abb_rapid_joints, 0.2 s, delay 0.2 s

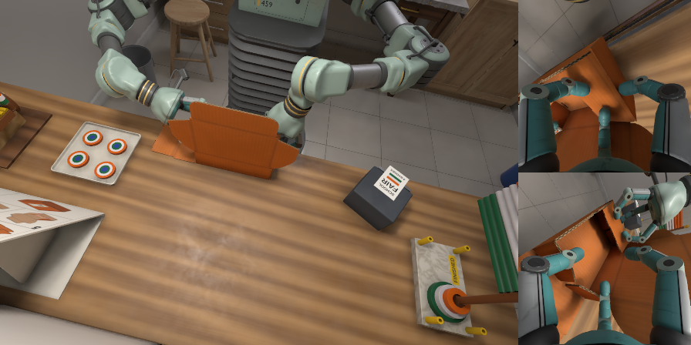R joints 65 46 -67 86 -67 68 148, 543 -104 86, 3 91 -41, 83 21 52, 67, tips 0 -41 144, 36 21 144, -36 21 145. L joints 90 27 -88 91 -115 95 125, 538 68 63, 4 -22 -97, 1 97 -22, 45, tips 0 31 133, 26 -16 132, -26 -15 133. Torso joints 256. Base. Camera 958 58 633, -50 -1 -87, -20 97 11
T_ROB_R: MoveAbsJ [65.4,46.0,-67.2,86.1,-67.4,67.5,148.1], vmax, fine, tool0;
T_ROB_R: g_MoveTo 67.4;
T_ROB_R: Set_thumb [0.0,-41.4,144.1];
T_ROB_R: Set_index [36.0,20.6,144.3];
T_ROB_R: Set_middle [-36.5,21.1,144.6];
T_ROB_L: MoveAbsJ [90.3,27.2,-88.2,91.3,-114.8,94.8,125.2], vmax, fine, tool0;
T_ROB_L: g_MoveTo 44.9;
T_ROB_L: Set_thumb [0.0,30.7,132.8];
T_ROB_L: Set_index [26.1,-16.1,132.2];
T_ROB_L: Set_middle [-25.9,-15.3,132.8];
Set_torso [255.6];
Set_base [0.0,0.0,0.0];

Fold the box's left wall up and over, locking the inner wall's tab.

T_ROB_R: MoveAbsJ [63.8,45.4,-67.3,84.6,-66.8,67.8,146.7], vmax, fine, tool0;
T_ROB_R: g_MoveTo 81.8;
T_ROB_R: Set_thumb [0.0,-48.8,145.1];
T_ROB_R: Set_index [36.0,20.5,144.4];
T_ROB_R: Set_middle [-53.3,16.7,144.3];
T_ROB_L: MoveAbsJ [91.3,22.2,-94.3,88.4,-119.6,97.7,126.6], vmax, fine, tool0;
T_ROB_L: g_MoveTo 45.4;
T_ROB_L: Set_thumb [0.0,29.9,132.5];
T_ROB_L: Set_index [28.1,-14.1,134.2];
T_ROB_L: Set_middle [-25.8,-15.1,132.9];
Set_base [-0.1,0.0,0.0];
